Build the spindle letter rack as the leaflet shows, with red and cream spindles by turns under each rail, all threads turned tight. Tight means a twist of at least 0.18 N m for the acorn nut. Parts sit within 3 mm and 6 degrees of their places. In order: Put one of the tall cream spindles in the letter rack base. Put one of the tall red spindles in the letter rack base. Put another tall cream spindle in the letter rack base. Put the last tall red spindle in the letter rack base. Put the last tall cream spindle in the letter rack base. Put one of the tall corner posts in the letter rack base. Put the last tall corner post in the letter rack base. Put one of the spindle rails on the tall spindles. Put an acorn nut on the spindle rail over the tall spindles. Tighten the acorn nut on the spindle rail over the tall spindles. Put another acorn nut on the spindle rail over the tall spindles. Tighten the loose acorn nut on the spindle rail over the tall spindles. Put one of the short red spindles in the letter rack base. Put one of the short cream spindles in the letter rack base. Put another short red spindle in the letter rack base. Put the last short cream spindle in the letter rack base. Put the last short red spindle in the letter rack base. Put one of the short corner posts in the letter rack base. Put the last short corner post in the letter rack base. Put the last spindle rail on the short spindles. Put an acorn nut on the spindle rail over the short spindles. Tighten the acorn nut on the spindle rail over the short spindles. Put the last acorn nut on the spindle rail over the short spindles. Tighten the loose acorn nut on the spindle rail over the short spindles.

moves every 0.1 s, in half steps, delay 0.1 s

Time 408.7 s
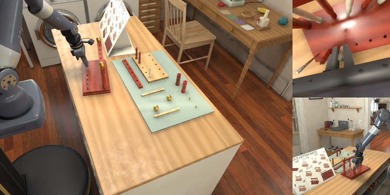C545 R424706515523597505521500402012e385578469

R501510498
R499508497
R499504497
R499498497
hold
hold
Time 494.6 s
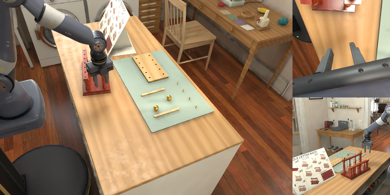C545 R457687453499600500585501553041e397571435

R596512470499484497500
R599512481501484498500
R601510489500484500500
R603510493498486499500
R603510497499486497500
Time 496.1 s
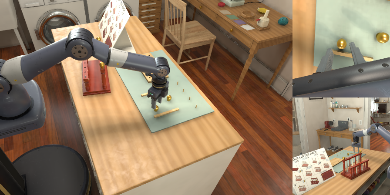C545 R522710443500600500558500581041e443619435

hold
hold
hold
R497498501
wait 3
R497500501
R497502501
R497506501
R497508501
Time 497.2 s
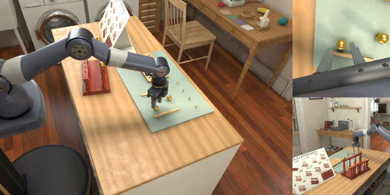C545 R522710444500600500559500581041e443619435

R500510500
R500510500
R498510499
R498510499
R498510499
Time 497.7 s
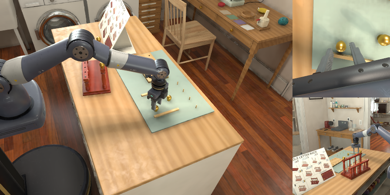C545 R522713444500600500559500581041e444621435

R498508499
R498508499
R498510499
R498510499
R498510499
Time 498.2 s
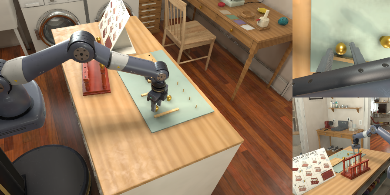C545 R522716444500600500559500581041e445622435

R498508499
hold
hold
hold
R498498499500500500460
R497498501500500500460
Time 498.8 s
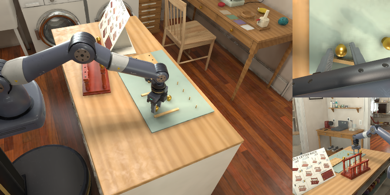C545 R522718444500600500559500581041e445623435

R497498501500500500464
R498498499
hold
hold
R498494499
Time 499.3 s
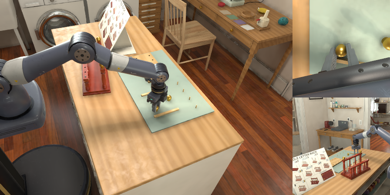C545 R522718444500600500559500581025e445623436

R498486499
R493464500500494500500
R477436503500486500500
R460416509500480500500
R450410519500476500500
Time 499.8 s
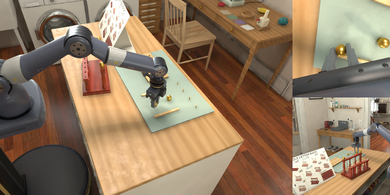C545 R519708445501600500553500585025e442616435

R445416535501474503500
R439428550501474503500
R435444564500474500500
R433458576500472500500
R434470582501474503500
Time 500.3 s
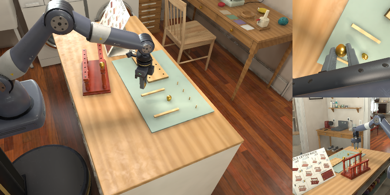C545 R501687461501600500527500596025e426593442

R436476583502474501500
R436480583500474500500
R431482583500474500500
R427480582502474501500
R425480577502474501500
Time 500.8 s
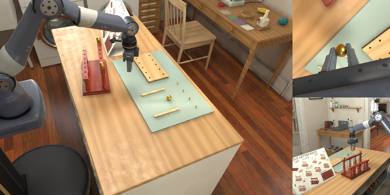C545 R485683482500600500505500600025e416587450

R425480574500474500500
R421480572500474500500
R417480567502474501500
R413480563502474501500
R411482557501474503500
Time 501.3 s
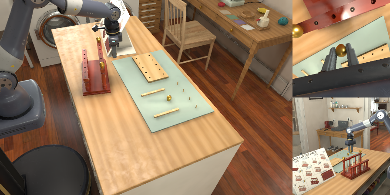C545 R463677503500600500480500598025e404580457

R407480557499474502500
R409480554500474500500
R406480550502474501500
R405482549502474501500
R406484550502474501500
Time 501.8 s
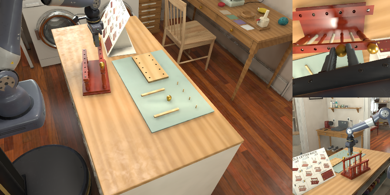C545 R438672519500600500455500590025e391576461

R412498548501474503500
R421526549499474502500
R441548542500476500500
R471558527502482501500
R493546512502488501500
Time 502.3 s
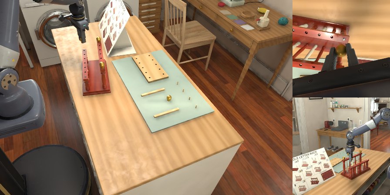C545 R418680533500600500435500576025e383577469

R501522503
hold
hold
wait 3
R502498497
hold
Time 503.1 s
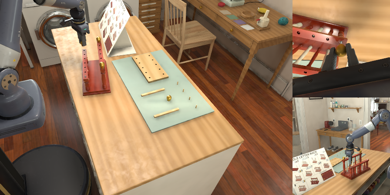C545 R418683534499600500433500574025e384579471

hold
hold
R499502497
R499506497
R499508497
R499508497
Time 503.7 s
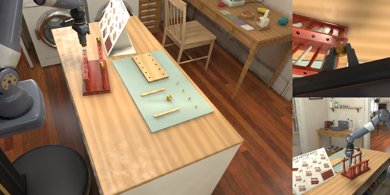C545 R418684534499600500433500574025e384579471

R499510497
R499510497
R499510497
R499510497502500501500
R499508497
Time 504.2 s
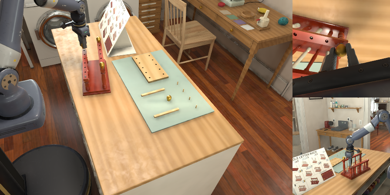C545 R418688534499600500433499574025e385580472

R499508497
R499508497
R499510497
R499510497
R499508497
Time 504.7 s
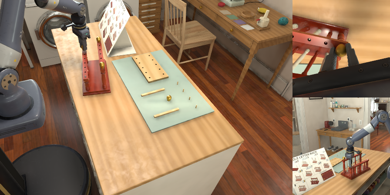C545 R418691534499600501433499574025e385581473

R499498497
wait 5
R499498497500500500510
R499498497500500500508
hold
hold
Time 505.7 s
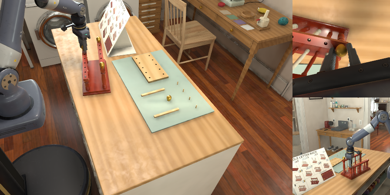C545 R418691534499600501433499574032e385581473

hold
R501498498
R503496499498500499500
hold
hold
hold
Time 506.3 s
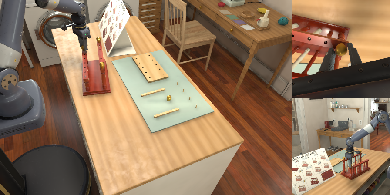C545 R418690534500600500433500574033e385581474

R500498496
R500498496501500498467
hold
hold
hold
R500500496500506500500
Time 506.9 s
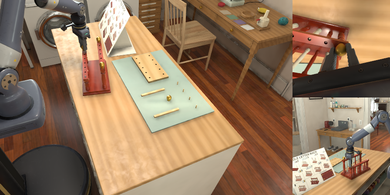C545 R418690534500600500433500574025e385581473

R500500496500538500500
R500500496500574500500
R500500496500596500500
R500500496500606500500
R500500496501608498500
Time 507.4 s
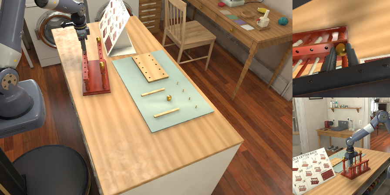C545 R418690534500600500474500597025e385581473

R499500497501608498500
R499500497501608498500
R499500497501610498500
R501500498503608499500
R501500498503608499500
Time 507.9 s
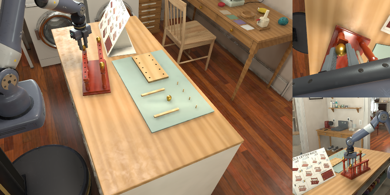C545 R418690534500600500570500571025e385581473

R501500498501610498500
R501500498501608498500
R501500498501608498500
R503500499501610498500
R503500499501610498500
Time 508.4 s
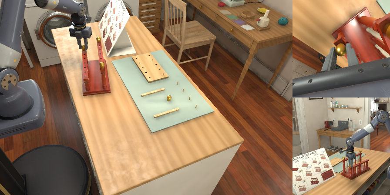C545 R418690533499600500594500466025e385581474

R503500499501610498500
R503500499501608498500
R504500498502610497500
R504498498500608496500
R504498498499608497500
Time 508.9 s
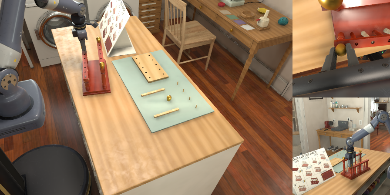C545 R417691534499600500529500404025e385581473

R504498498501610498500
R504498498501610498500
R504500498501608498500
R502500497501608498500
R503498495501610498500
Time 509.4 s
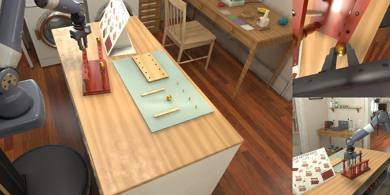C545 R418691534499600500425500434025e385581474

R503498495501608498500
R503498495499602497500
R503498495499586497500
R503498495501550498500
R502498497500518500500
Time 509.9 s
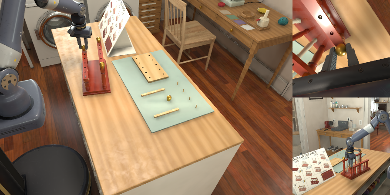C545 R418691534499600500402499518025e385581473

hold
hold
R499498497500500500500
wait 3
R501498498500500500510
R501498498500500500506
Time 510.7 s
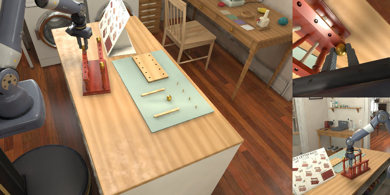C545 R418691534499600500402499522025e385581473

hold
hold
R499500497500496500500
R500500496500464500500
R500498496500426500500
R500498496500404500500
